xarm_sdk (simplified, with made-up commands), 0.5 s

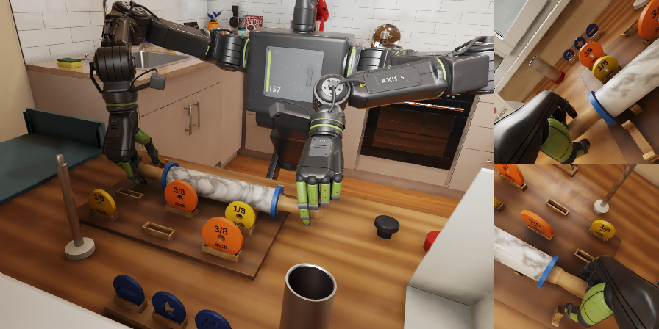R 522 -188 39, -51 17 -84, 86 1 -52, 24, tips 15 23 124, 15 79 125, 6 44 66, -10 41 59, -22 41 53. L 526 167 34, 8 13 -99, -100 -1 -8, 21, tips 16 -21 124, 16 -72 124, 7 -43 66, -10 -41 58, -22 -40 53. Camera 1047 240 378, -84 -32 -44, -38 93 4
right.set_servo_cartesian([522.4, -188.3, 39.4, -148.5, -8.5, 85.2])
right.set_gripper_position(211)
right.move_thumb(14.8, 22.6, 124.1)
right.move_index(15.3, 78.5, 125.3)
right.move_middle(6.5, 44.4, 66.1)
right.move_ring(-10.0, 40.6, 58.6)
right.move_little(-21.9, 40.9, 52.6)
left.set_servo_cartesian([526.0, 166.5, 34.3, -175.5, 7.1, -88.9])
left.set_gripper_position(190)
left.move_thumb(16.1, -21.1, 123.6)
left.move_index(15.5, -71.8, 124.4)
left.move_middle(6.8, -43.4, 65.8)
left.move_ring(-9.7, -41.4, 58.5)
left.move_little(-21.7, -40.5, 52.8)

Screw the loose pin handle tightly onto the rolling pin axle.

right.set_servo_cartesian([524.5, -189.1, 35.9, -172.0, -10.2, 88.9])
right.set_gripper_position(229)
right.move_thumb(14.8, 19.1, 124.1)
right.move_index(15.2, 75.2, 125.3)
right.move_middle(5.5, 44.5, 76.7)
right.move_ring(-10.0, 40.3, 63.5)
right.move_little(-21.5, 38.8, 58.9)
left.set_servo_cartesian([525.6, 165.4, 32.4, -183.1, 7.1, -90.3])
left.set_gripper_position(223)
left.move_thumb(15.2, -19.1, 124.3)
left.move_index(15.2, -74.7, 125.3)
left.move_middle(6.5, -43.3, 74.0)
left.move_ring(-9.7, -40.3, 66.4)
left.move_little(-20.7, -38.7, 59.6)
